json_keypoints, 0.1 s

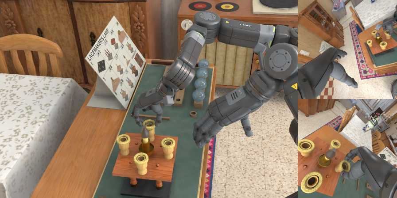R 553 -55 218, 0 0 -100, 97 -26 0, 39, tips 15 19 124, 24 73 126, 7 73 126, -10 42 57, -22 41 51. L 380 246 432, 0 0 -100, -100 0 0, 96, tips 15 12 123, 21 -106 124, 4 -106 125, -13 -107 122, -28 -104 102. Base. Camera 545 818 994, 0 -79 -61, -100 4 -6
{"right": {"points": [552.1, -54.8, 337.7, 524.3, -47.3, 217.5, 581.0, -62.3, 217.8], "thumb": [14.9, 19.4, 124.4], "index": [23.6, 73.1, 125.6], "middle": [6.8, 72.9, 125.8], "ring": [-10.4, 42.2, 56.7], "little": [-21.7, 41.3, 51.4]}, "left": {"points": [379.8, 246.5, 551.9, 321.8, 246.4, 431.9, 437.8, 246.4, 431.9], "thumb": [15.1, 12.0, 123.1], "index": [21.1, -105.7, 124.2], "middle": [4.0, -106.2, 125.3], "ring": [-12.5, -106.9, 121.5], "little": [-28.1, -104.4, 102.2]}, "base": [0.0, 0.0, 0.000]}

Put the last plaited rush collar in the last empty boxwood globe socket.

{"right": {"points": [551.4, -56.0, 337.6, 530.8, -50.4, 217.5, 573.0, -61.6, 217.7], "thumb": [16.0, 27.7, 123.4], "index": [23.5, 68.5, 125.2], "middle": [6.8, 69.6, 125.1], "ring": [-10.1, 42.0, 56.8], "little": [-21.0, 40.5, 51.9]}, "left": {"points": [379.8, 246.3, 551.8, 321.8, 246.3, 431.8, 437.8, 246.4, 431.9]}, "base": [0.0, -0.1, 0.000]}
